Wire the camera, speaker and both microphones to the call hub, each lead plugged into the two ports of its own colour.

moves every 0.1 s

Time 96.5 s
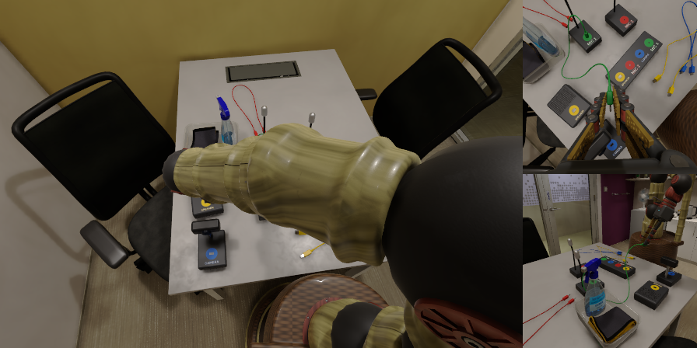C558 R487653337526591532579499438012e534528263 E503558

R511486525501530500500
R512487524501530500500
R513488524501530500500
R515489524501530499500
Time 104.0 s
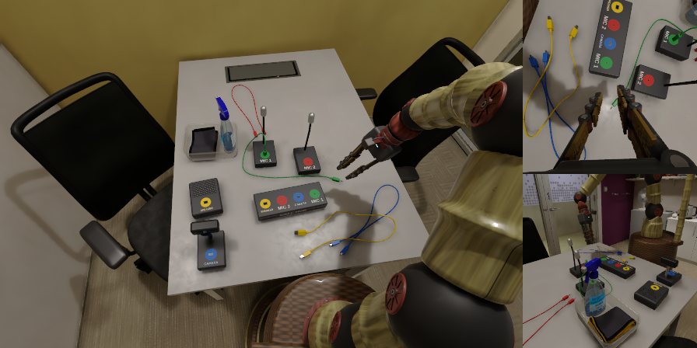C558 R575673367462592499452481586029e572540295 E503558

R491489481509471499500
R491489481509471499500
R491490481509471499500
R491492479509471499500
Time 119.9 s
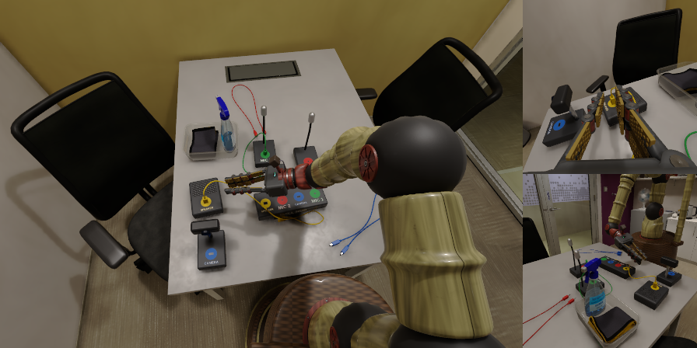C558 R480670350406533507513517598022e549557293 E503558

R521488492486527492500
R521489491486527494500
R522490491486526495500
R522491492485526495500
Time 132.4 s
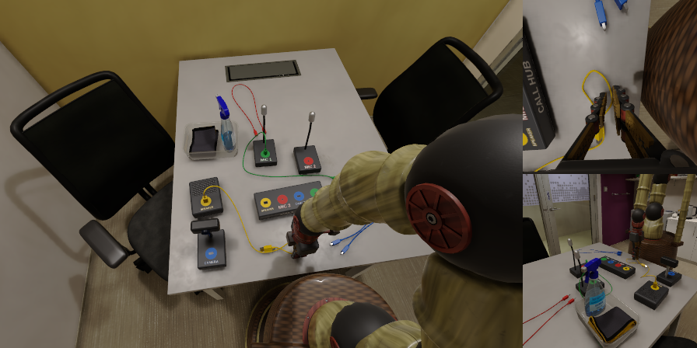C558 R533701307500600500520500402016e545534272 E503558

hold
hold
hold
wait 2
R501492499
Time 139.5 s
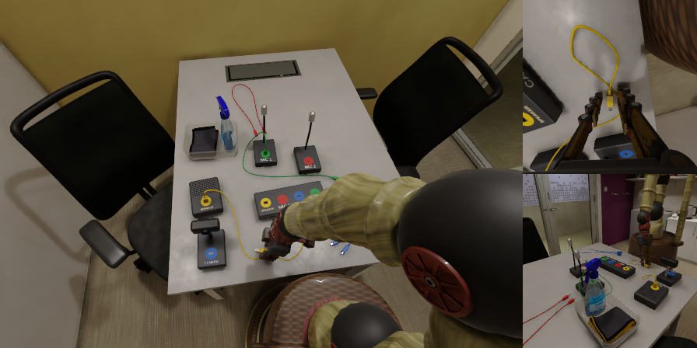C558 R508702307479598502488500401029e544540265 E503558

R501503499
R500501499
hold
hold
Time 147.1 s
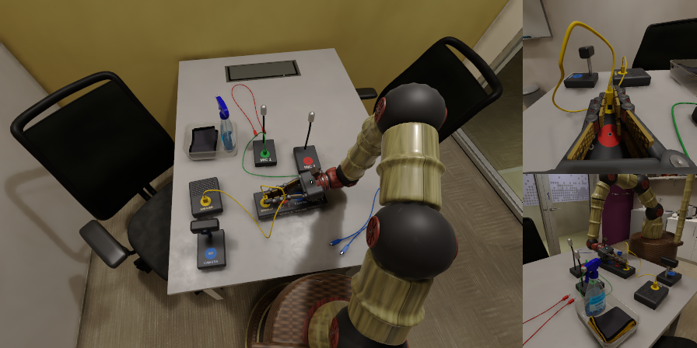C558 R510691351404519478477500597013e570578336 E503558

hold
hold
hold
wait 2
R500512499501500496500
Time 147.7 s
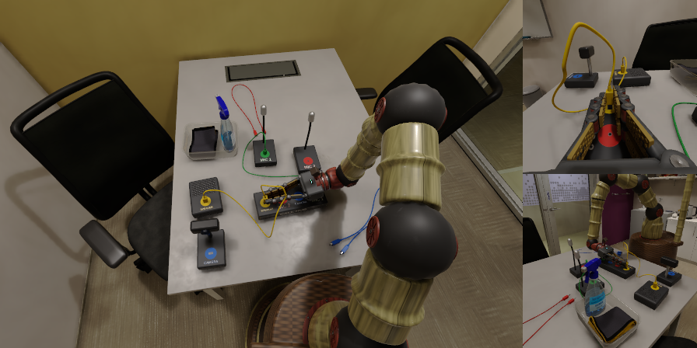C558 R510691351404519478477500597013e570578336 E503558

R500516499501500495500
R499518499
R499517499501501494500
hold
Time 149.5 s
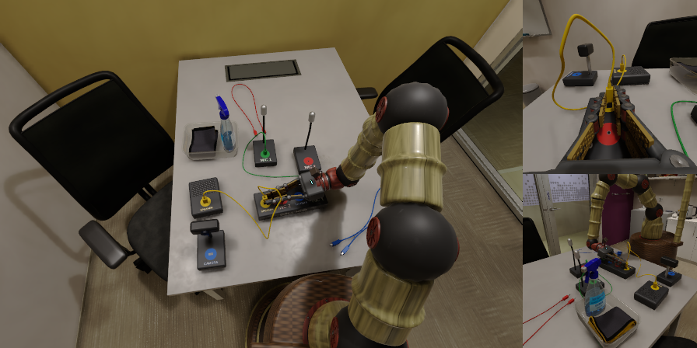C558 R510692350405521478478500597013e571577334 E503558

hold
hold
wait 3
R500500499
hold
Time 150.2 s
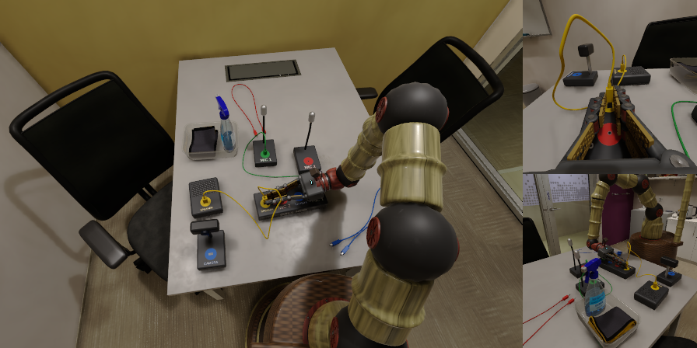C558 R510692350405521478478500597013e571577334 E503558

hold
hold
R500488500
R499476501501499500500
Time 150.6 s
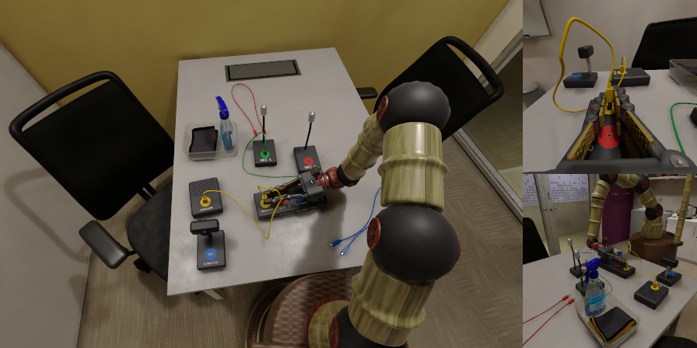C558 R510691349405521478478500597013e570576333 E503558

R498467501506495496500
R497464501511490493500
R499467501516485490500
R501474500520482487500
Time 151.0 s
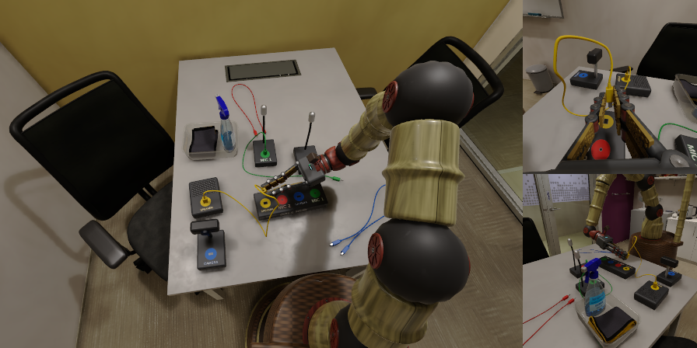C558 R509676350412537469461485591013e564560324 E503558

R504478498522482487500
R506479495522482487500
R508482492521481486500
R511484490521481486500
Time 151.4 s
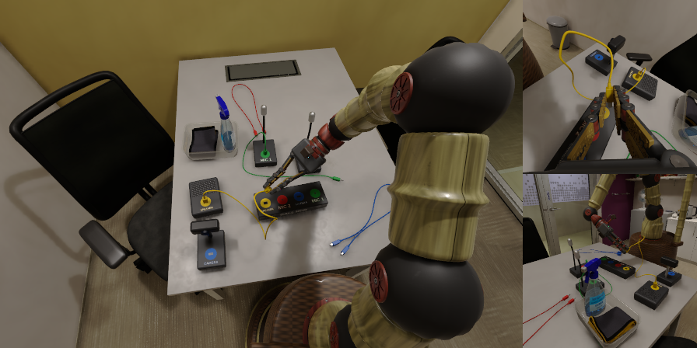C558 R512668348432564464434470569013e557545308 E503558

R513487488522481487500
R515490486522482486500
R516494484521482486500
R517498483521481486500e491479458
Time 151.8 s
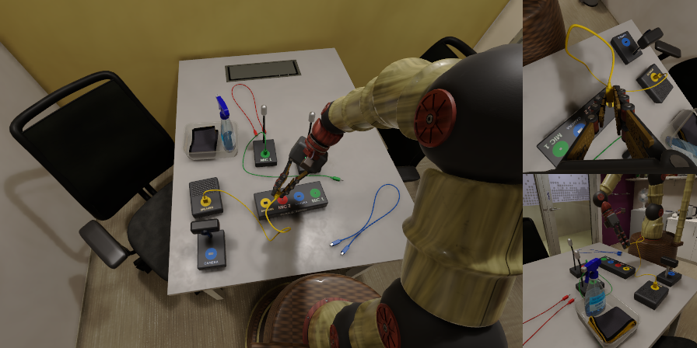C558 R518665343456586473413467538013e552533288 E503558

R518502482521481486500
R519505482522482486500
R519510480522482486500
R519514480521482486500
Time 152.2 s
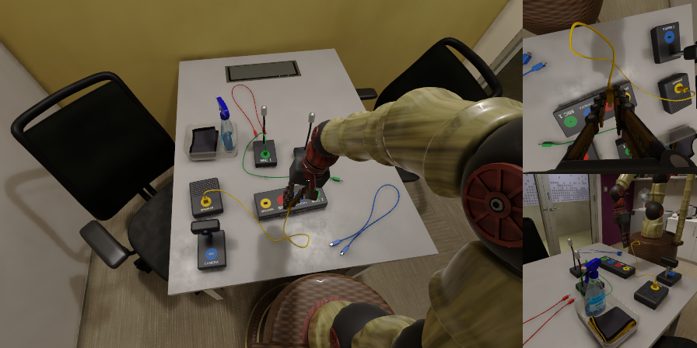C558 R525669336477597492403477507013e550527268 E503558

R520521480521482486500
R520528480520482487500
R517535482515487491500
R514538485510492494500
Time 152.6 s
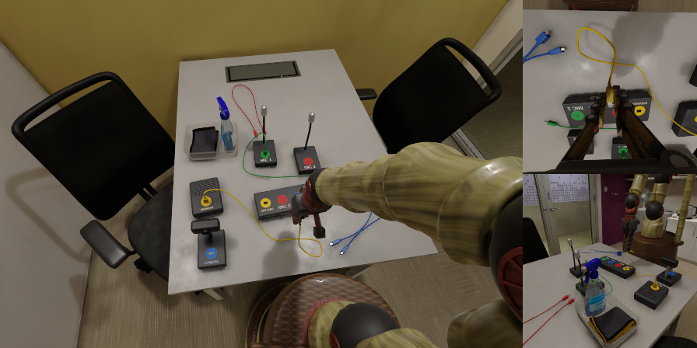C558 R533680329493598517402497480013e550528258 E503558

R510536490
R506530494501499499500
R504520497
R502511497
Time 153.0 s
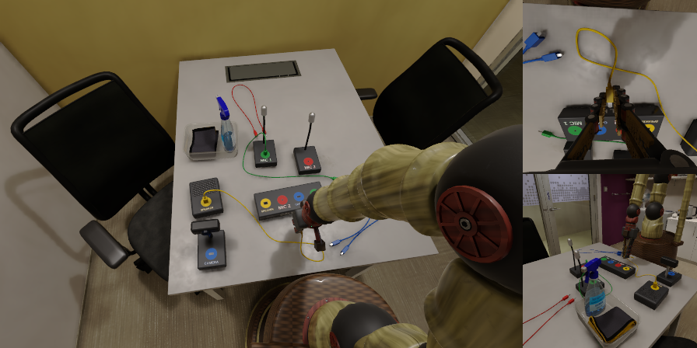C558 R536694326495598520403500476013e548532268 E503558

R501504498
hold
hold
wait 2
R501502499
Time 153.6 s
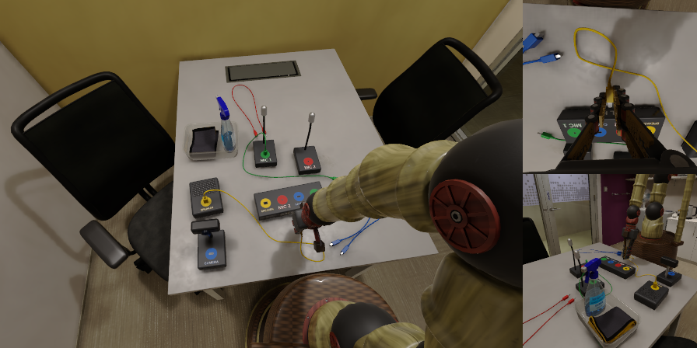C558 R536695326495598520403500476013e548533270 E503558

R501506499
R501511499
R501514499
R501512499
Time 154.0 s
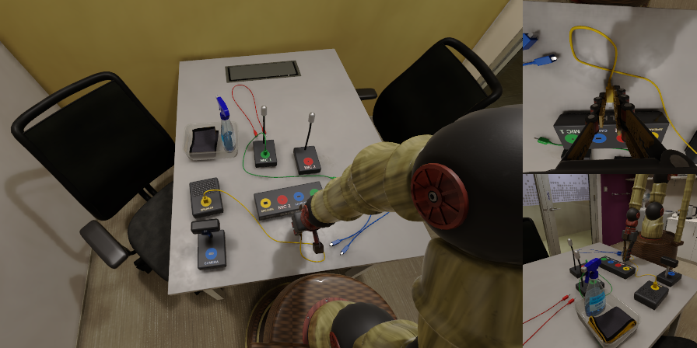C558 R536700326496598520403500476013e547535275 E503558

R501508498
R501505498
R501503499
hold
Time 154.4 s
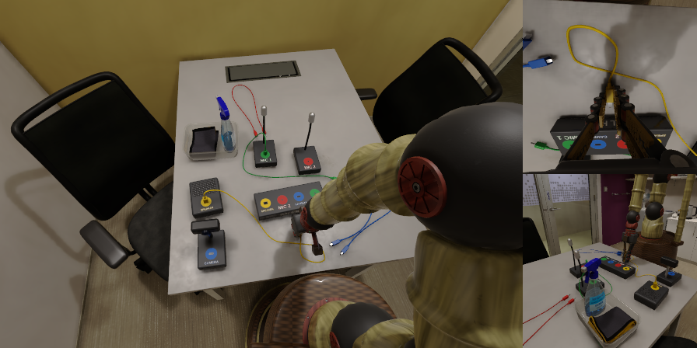C558 R536703326496598520403500476013e546537278 E503558

hold
R501502499501500501515
hold
hold
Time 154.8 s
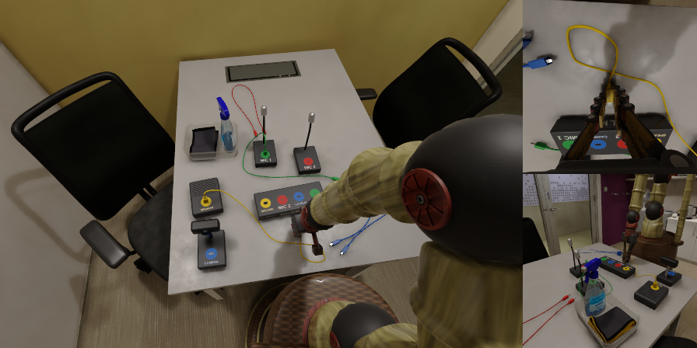C558 R536703326495598520403500477013e547538276 E503558

R501502500500500500500
hold
R501501499
hold
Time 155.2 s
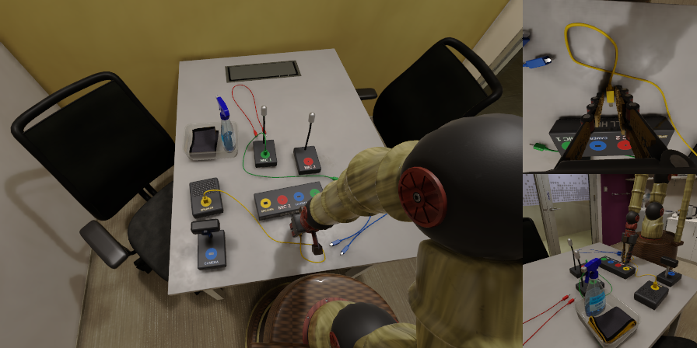C558 R536704326495598520403500476027e547538276 E503558

hold
hold
hold
R501499494
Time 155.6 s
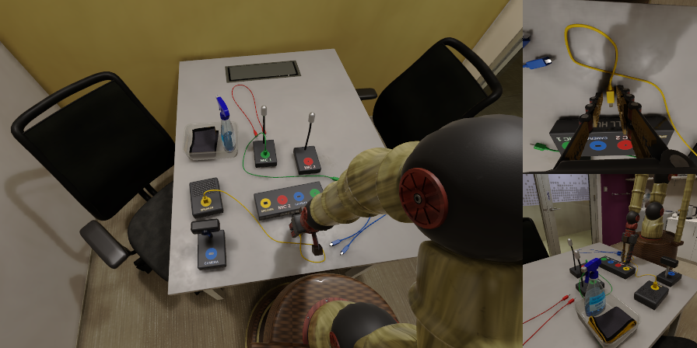C558 R536704326495598520403500477028e547538276 E503558

R502498490
R502498489
R502497492
R501499495
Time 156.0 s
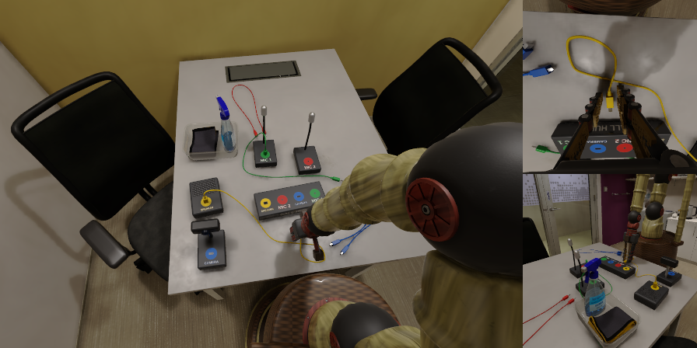C558 R536703322495598520403500477028e547538273 E503558

R501501498
hold
R501500500
hold
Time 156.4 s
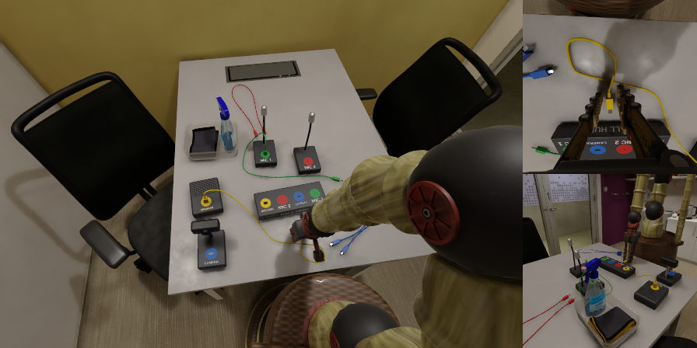C558 R536704322495598520403500477028e547538273 E503558

hold
R501501500501501500472
hold
R501501500500500500500
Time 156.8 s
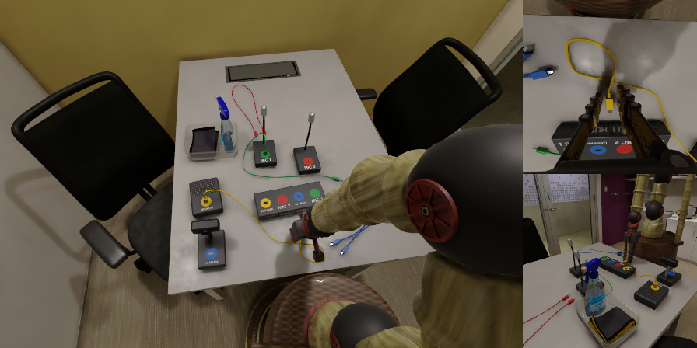C558 R536704322495598520403500477028e547538273 E503558

hold
hold
hold
hold
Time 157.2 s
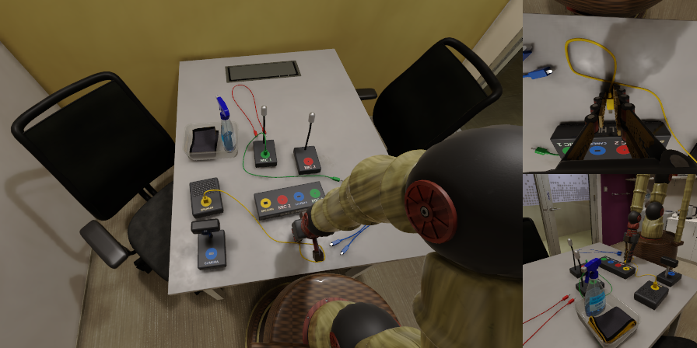C558 R536704322495598520403500477013e547538273 E503558

hold
hold
R502500499
hold
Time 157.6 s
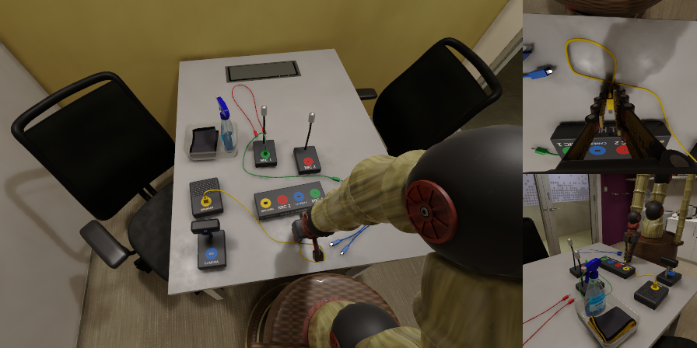C558 R536704322495598520403500477013e547538273 E503558

hold
R502490499
R501478500
R499464503e506482467
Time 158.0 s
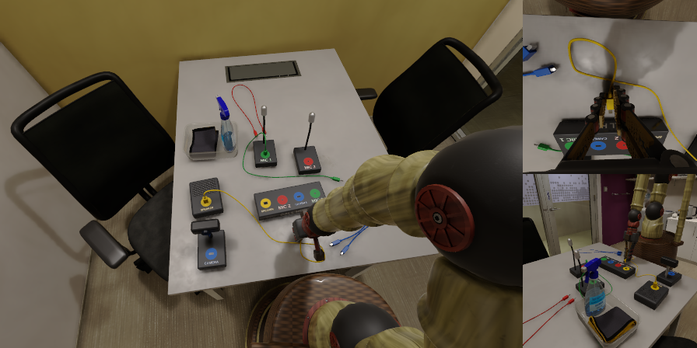C558 R536700322495598520403500477013e548535270 E503558

R496455505499501500500
R492448510494507501500
R489449515488513502500
R488458518483518504500
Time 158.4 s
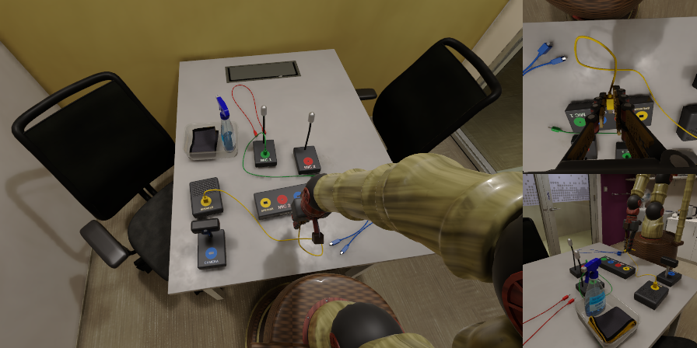C558 R533679327495599513401497486013e551529256 E503558

R488469517480521505500
R488477516479522506500
R489481515480522508500
R489484514480522509500
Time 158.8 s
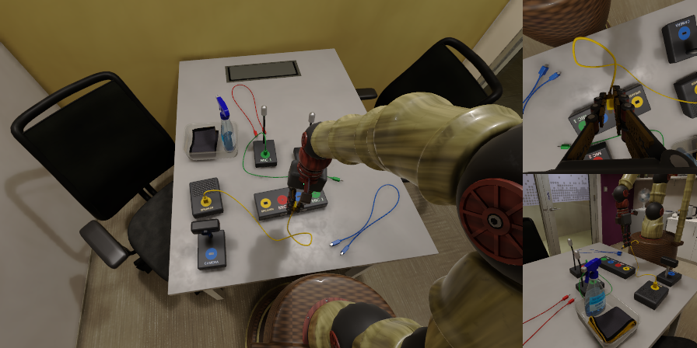C558 R528670332489599489402491515013e549528269 E503558

R489486514480522510500
R488489514480522511500
R488492514480522512500
R489495513481522513500
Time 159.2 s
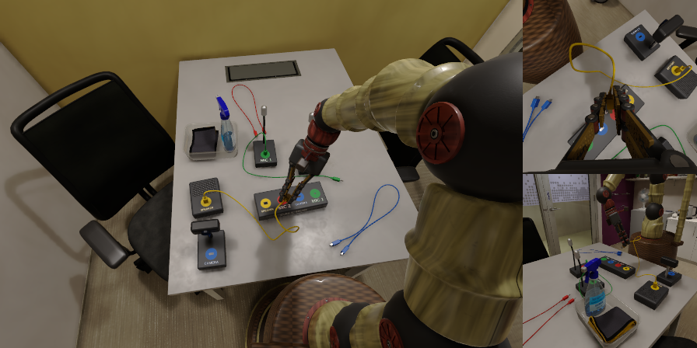C558 R522665339465587466416487552013e551533286 E503558

R489497512481521514500
R489499510482521515500
R489502510483521516500
R490506508483520518500
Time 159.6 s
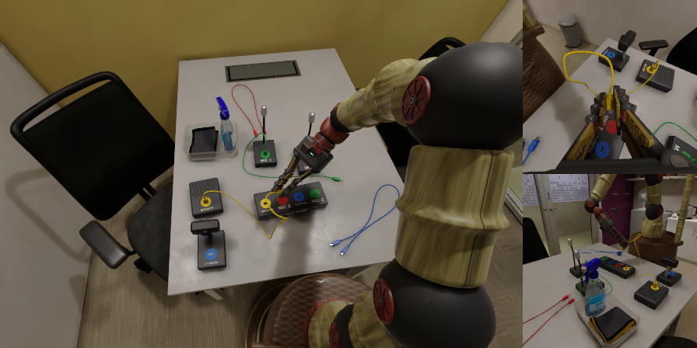C558 R517665344438567459438490578013e556541302 E503558

R491508507484520519500
R492511506485520520500
R492513504486519520500
R492518503488516519500
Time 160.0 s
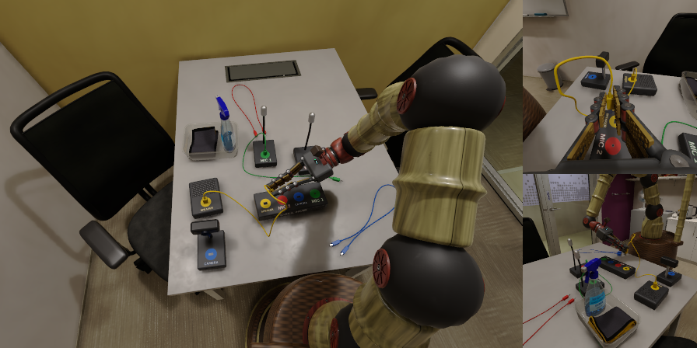C558 R513670347413537468464496593013e565554316 E503558

R492522503491513516500
R494525502495509510500
R496525500
R498519499
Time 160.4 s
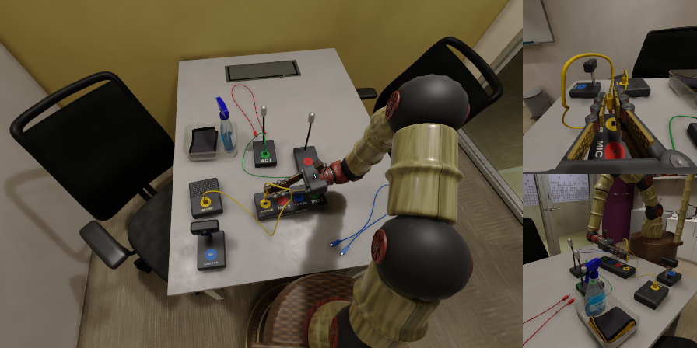C558 R511680348405519477477500597013e569569327 E503558

R499511499
R500504499
hold
hold
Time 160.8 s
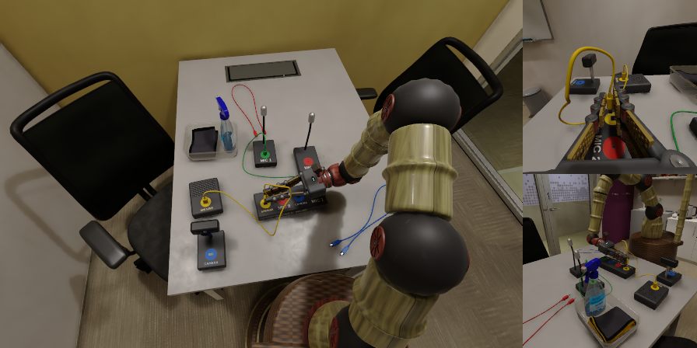C558 R510684348405520478477500597013e570571329 E503558

hold
hold
R500499500
R500500501
R500500502
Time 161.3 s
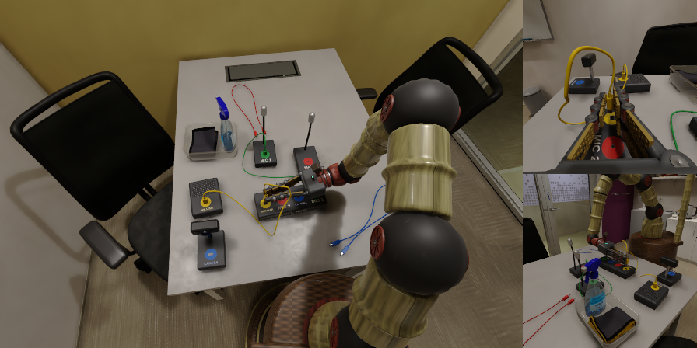C558 R510684349405520477477500597013e570572329 E503558

R501500501
R501499500
hold
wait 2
R501501500500501501500
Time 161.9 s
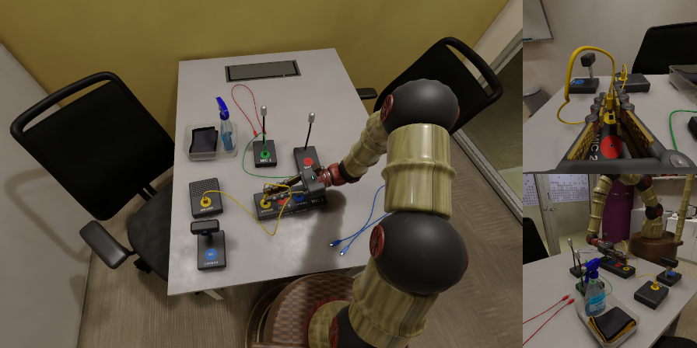C558 R510684349405520478477500597013e570572329 E503558

R502504500
R501506500
R501506499
R500505498
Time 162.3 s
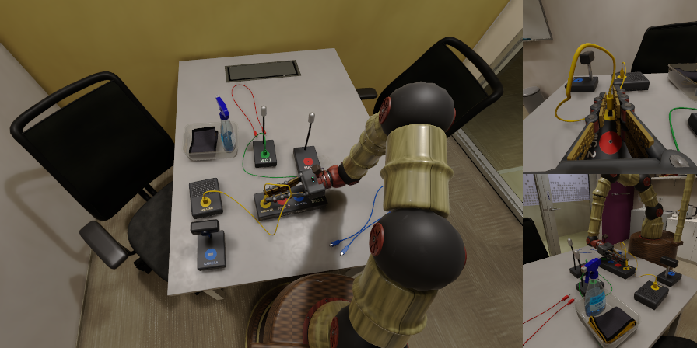C558 R511687350404519478478500598013e570575331 E503558

R500503498
R499502499
R499502499
R499503499
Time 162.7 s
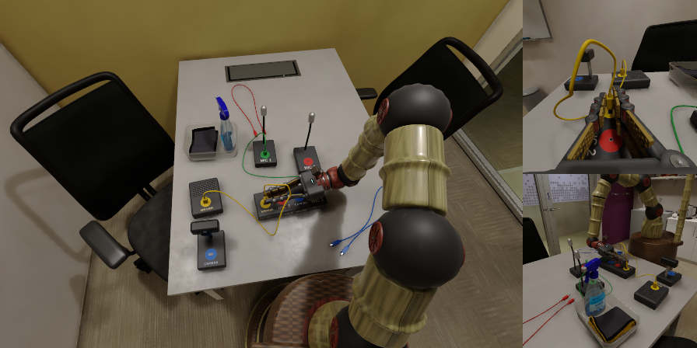C558 R510689349404519478478500598013e570576332 E503558

R500504499
R501503499
hold
hold
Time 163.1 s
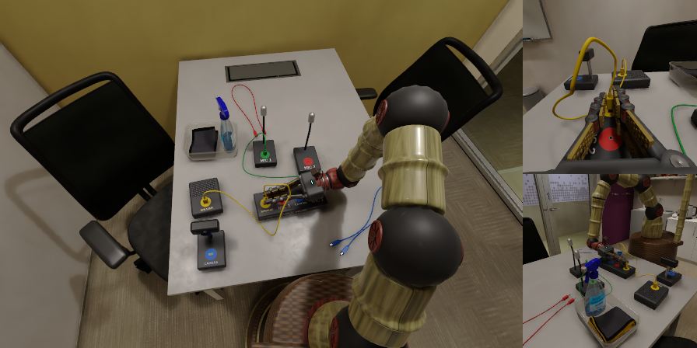C558 R510690350404518478478500598013e570578333 E503558

hold
R500505499501500498500
R500508499501500497500
R500509499
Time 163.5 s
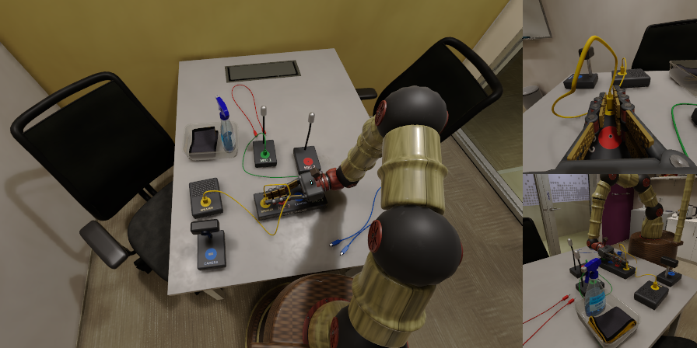C558 R510691350404519478478500598013e570578333 E503558

R500511499501500497500
R500510499
R500508499500500497500
hold
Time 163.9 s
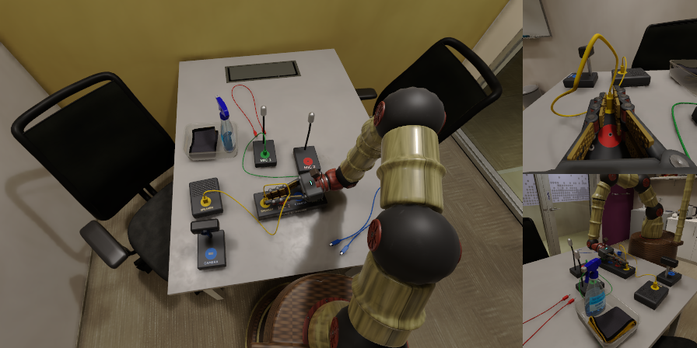C558 R510692350404519478478499598013e570580335 E503558

hold
R500504499500500497500
R500500499500500498500
R501498499
R501496499500500499500
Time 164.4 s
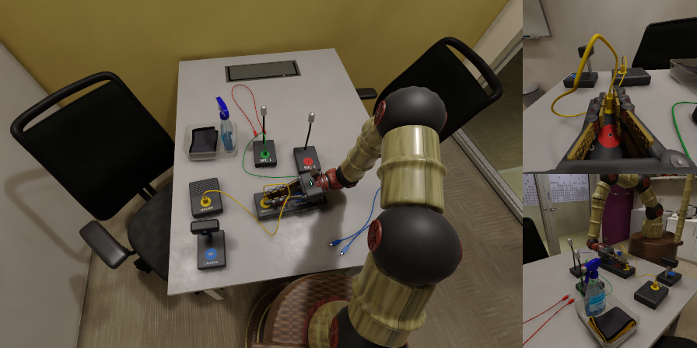C558 R510692350404520478478500597013e570579333 E503558

hold
hold
R501496499500500501517
hold
